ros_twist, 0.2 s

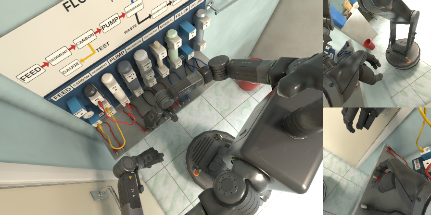R 427 160 33, 0 0 -100, 24 97 0, 21, tips 15 29 124, 24 64 125, 6 65 125, -10 40 66, -22 39 60. L 299 305 61, 1 0 -100, 42 91 0, 20, tips 15 -29 124, 23 -65 125, 6 -64 125, -10 -40 66, -22 -39 60. Base. Camera 151 279 972, 31 -23 -92, -79 -61 -11

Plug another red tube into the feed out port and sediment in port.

right_twist: {linear: {x: 0.104, y: 0.027, z: 0.035}, angular: {x: 0.00, y: 0.00, z: 0.52}}
right_gripper: {position: 0.021}
right_thumb: {thumb_x: 0.000, thumb_y: 0.000, thumb_z: 0.000}
right_index: {index_x: 0.000, index_y: 0.000, index_z: 0.000}
right_middle: {middle_x: 0.000, middle_y: 0.000, middle_z: 0.000}
right_ring: {ring_x: 0.000, ring_y: 0.000, ring_z: 0.000}
right_little: {little_x: 0.000, little_y: 0.000, little_z: 0.000}
left_twist: {linear: {x: 0.000, y: 0.000, z: 0.000}, angular: {x: 0.00, y: 0.00, z: 0.00}}
left_gripper: {position: 0.021}
left_thumb: {thumb_x: 0.000, thumb_y: 0.000, thumb_z: 0.000}
left_index: {index_x: 0.000, index_y: 0.000, index_z: 0.000}
left_middle: {middle_x: 0.000, middle_y: 0.000, middle_z: 0.000}
left_ring: {ring_x: 0.000, ring_y: 0.000, ring_z: 0.000}
left_little: {little_x: 0.000, little_y: 0.000, little_z: 0.000}
cmd_vel: {linear: {x: 0.000, y: 0.000}, angular: {z: 0.00}}
